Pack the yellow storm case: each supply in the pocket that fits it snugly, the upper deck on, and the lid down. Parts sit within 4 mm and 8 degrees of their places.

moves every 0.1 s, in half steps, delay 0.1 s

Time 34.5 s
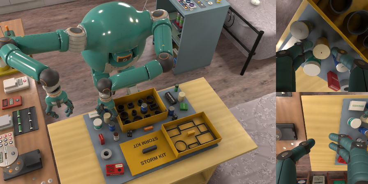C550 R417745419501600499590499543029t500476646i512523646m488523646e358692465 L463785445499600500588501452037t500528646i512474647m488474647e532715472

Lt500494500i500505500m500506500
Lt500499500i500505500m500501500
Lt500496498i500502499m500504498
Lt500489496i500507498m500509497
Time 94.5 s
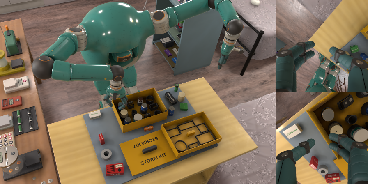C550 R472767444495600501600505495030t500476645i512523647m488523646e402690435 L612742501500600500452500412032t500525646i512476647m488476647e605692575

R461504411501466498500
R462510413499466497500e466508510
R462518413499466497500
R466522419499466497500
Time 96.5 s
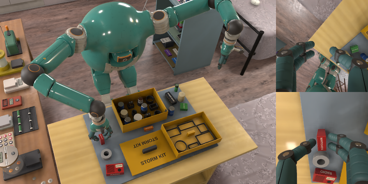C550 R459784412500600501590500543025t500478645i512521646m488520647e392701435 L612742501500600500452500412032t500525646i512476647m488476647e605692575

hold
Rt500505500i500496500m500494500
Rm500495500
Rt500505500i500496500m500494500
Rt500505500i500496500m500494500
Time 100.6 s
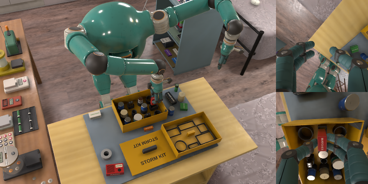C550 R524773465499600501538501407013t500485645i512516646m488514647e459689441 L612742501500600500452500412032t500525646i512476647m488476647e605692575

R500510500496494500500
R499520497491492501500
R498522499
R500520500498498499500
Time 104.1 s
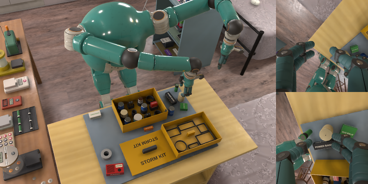C550 R564773484495598521521521405042t500470645i512529647m488529647e493708470 L612742501500600500452500412032t500525646i512476647m488476647e605692575

R503516499
R503530497
R503538499
R503540499
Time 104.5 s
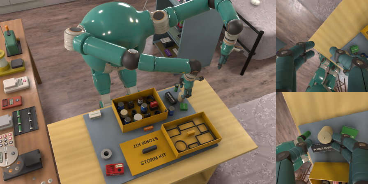C550 R565777483495598521521521405042t500470645i512529647m488529647e494710471 L612742501500600500452500412032t500525646i512476647m488476647e605692575

R500532500e502510505
R499524502e499508502
R500512500e500508500
Re498502499
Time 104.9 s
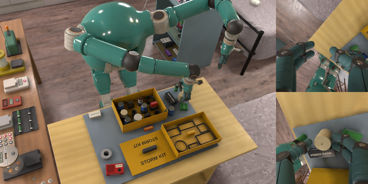C550 R565784484495598521521522405042t500470645i512529647m488529647e494714472 L612742501500600500452500412032t500525646i512476647m488476647e605692575

hold
hold
Rt500504500i500496500m500495500
Rt500505500i500495500m500494500
Rt500505500i500495500m500494500
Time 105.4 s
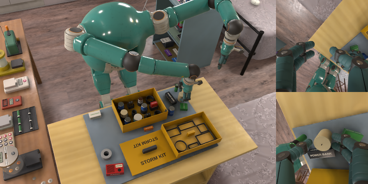C550 R565784483495598521521521405040t500471645i512528647m488528647e494714472 L612742501500600500452500412032t500525646i512476647m488476647e605692575

Rt500505500i500495500m500494500
Rt500499500i500495500m500499500
Rt500501499i500499499m500498499
Rt500508498i500495499m500494498
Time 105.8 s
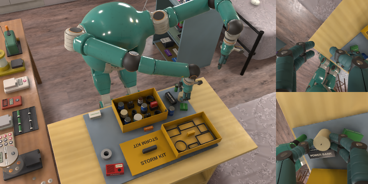C550 R565784483495598521521521405033t500473646i512523647m488524647e494714472 L612742501500600500452500412032t500525646i512476647m488476647e605692575

Rt500515496i500492498m500490497
Rt500518494i500488496m500487496
Rm500486496
R500496500500502500500i500487496m500485496
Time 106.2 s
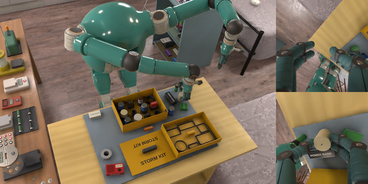C550 R565784483495598521521521405029t500477645i512523647m488523647e494714472 L612742501500600500452500412032t500525646i512476647m488476647e605692575

R498480499500510500500
R494462500498518499500
R479442498498522499500
R465428496500524500500
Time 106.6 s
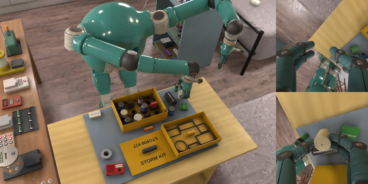C550 R564778483497598520512520403029t500477645i512523647m488523647e493710469 L612742501500600500452500412032t500525646i512476647m488476647e605692575

R449430492500524500500e447428444 Le500498500
R437440491500522500500e438428444
R428452492500522500500
R421462492502522501500
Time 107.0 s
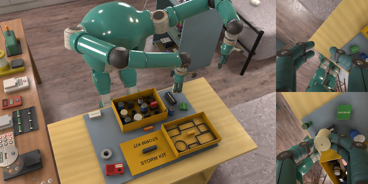C550 R552764481501598519494519402029t500477645i512523647m488523647e481695457 L612742501500600500452500412032t500525646i512476647m488476647e605691575

R416474489501522503500
R413482490501522503500e423458462
R415496491502522501500e425466467
R418512490502522501500e426476470
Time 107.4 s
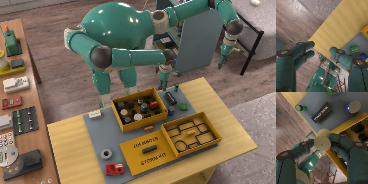C550 R531759479505598519475520405029t500477645i512523647m488523647e460683444 L612742501500600500452500412032t500525646i512476647m488476647e605692575

R430536491502522501500
R448556494502522501500
R473558498502522501500
R492548499502520501500
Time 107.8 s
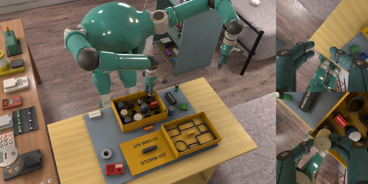C550 R520768478508598519461520410029t500477645i512523647m488523647e452682440 L612742501500600500452500412032t500525646i512476647m488476647e605692575

R500528500500512500500
R502508501499504502500
hold
R500498500500500500500
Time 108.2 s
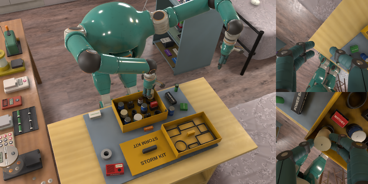C550 R520773478508598519454520414029t500477645i512523647m488523647e452685440 L612742501500600500452500412032t500525646i512476647m488476647e605692575

R500500500
R501508498496500505500
R503518499494500510500
R503520499494500508500
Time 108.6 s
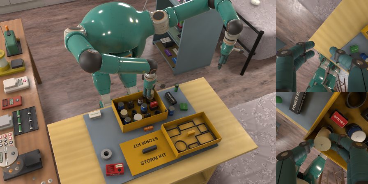C550 R520774477506598517453518413029t500477645i512523647m488523647e453685440 L612742501500600500452500412032t500525646i512476647m488476647e605692575

R500520500
R500520500
R500520500
R498522499
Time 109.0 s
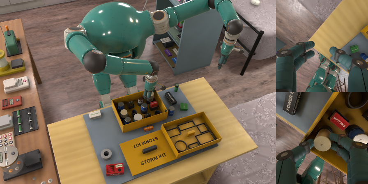C550 R520778477504599515453515413029t500477645i512523647m488523647e457687441 L612742501500600500452500412032t500525646i512476647m488476647e605692575

R498526499
R498524499
R500518500e508508501
R500512500e506502502
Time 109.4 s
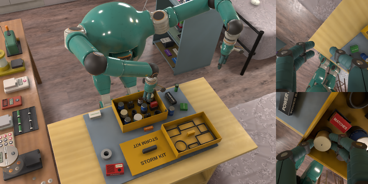C550 R520781477504599515453515413029t500476645i512522646m488523647e458689441 L612742501500600500452500412032t500525646i512476647m488476647e605692575

Re504502502
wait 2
R498502499t500511497i500490497m500489496
R498500499t500504499i500497499m500496499
Rt500499500i500501500m500501500
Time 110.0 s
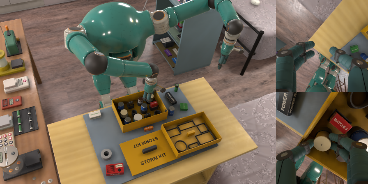C550 R520782477504599515453515413030t500476645i512523646m488523647e458688441 L612742501500600500452500412032t500525646i512476647m488476647e605692575

R497498497499498502500t500498500i500502500m500502500
R496482498492494503500t500497500i500503500m500503500
R497466501483490504500i500503500m500503500
R498468504481488505500m500503500
R501482503483488504500i500502500m500503500
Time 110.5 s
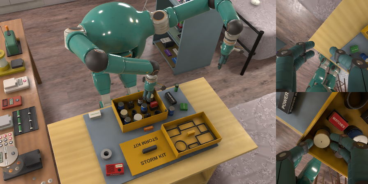C550 R519778477501600509456509410036t500472645i512526647m488526647e459684443 L612742501500600500452500412032t500525646i512476647m488476647e605692575

R500494500488492502500
R500498500
Rm500500499
Rt500499500
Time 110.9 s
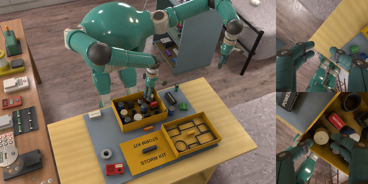C550 R519776477499600500461500408039t500472645i512527647m488528647e462681447 L612742501500600500452500412032t500525646i512476647m488476647e605692575

Rt500504500i500496500m500495500
Rt500511500i500488500m500488500
Rt500511500i500488500
Rt500505500i500496500m500496500
Rt500504499i500496499m500496499
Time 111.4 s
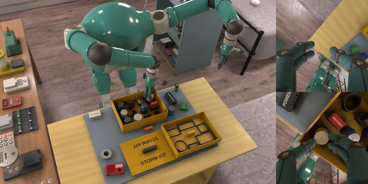C550 R519776477499600500461500408019t500481645i512517647m488518647e462681447 L612742501500600500452500412032t500525646i512476647m488476647e605692575

Rt500503500i500496500m500497500
Rt500503499i500496499m500497499
Rt500508497i500493498m500493498
Rt500501500i500499500m500499500
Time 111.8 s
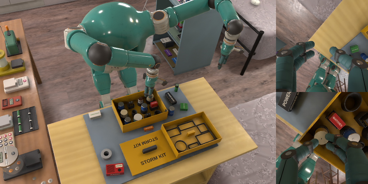C550 R519776477499600500461500408011t500486644i512513646m488514646e462681447 L612742501500600500452500412032t500525646i512476647m488476647e605692575

Rt500505499i500496499m500496499
Rt500498502i500502501m500501501
Rt500502500i500497500m500498500
Rt500497501i500502501m500502501
R500506500t500498501m500501501
R500512500
R500514500
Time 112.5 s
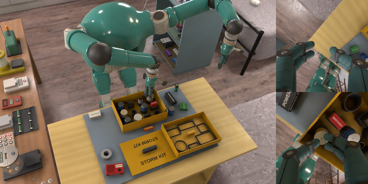C550 R519777477499600500461500408009t500486645i512512646m488513646e462681446 L612742501500600500452500412032t500525646i512476647m488476647e605692575

R500514500
R500518500e509504504
R500518500
hold
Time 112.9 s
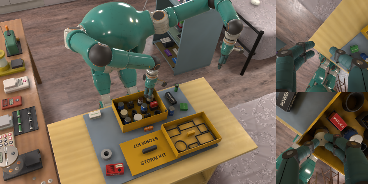C550 R519778477499600500461500408010t500486645i512513646m488513646e463682447 L612742501500600500452500412032t500525646i512476647m488476647e605692575

Rt500499501
Ri500501501
hold
Rt500495501i500504501m500503501 Lt500495500i500505500m500505500
R498508499i500505501m500504501 Lt500497499i500503499m500503499
R496500498499498502500t500494501 L498502499502500501500t500492497i500507498m500506498
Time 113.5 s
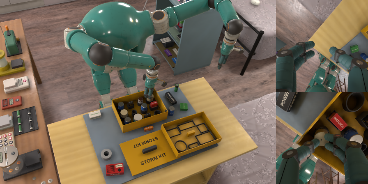C550 R519778477499600500461500408010t500486645i512513646m488514646e463681447 L612742501500600500452500412030t500524646i512477647m488477647e605692575

R485486489499484502500t500494501i500506501m500505501 L479510498504506502500t500498500i500501500m500501500
R470472479500470500500t500496501m500502501 L458520496505510504500t500494498i500505499m500505499
R455466468500464500500t500501500i500500499m500500499 L438530494504512506500t500501501i500500501m500501501
R444466462500462500500i500498500m500499500 L425538493504512506500t500497500i500503500m500502500
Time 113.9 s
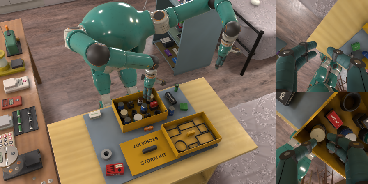C550 R516775475499600500472500404021t500480646i512519647m488518647e459680445 L607744501499600502448501414020t500519644i512481646m488481646e606692574

R441468459500462500500i500498500 L418540494506514507500t500503502i500498501m500498501
R438470457499462502500e421486481 L418542494506514507500t500502501i500499500m500499500
R438472457499462502500e420488484 L421542493504512506500
R438472457502464501500e417494487 L421542493504512506500
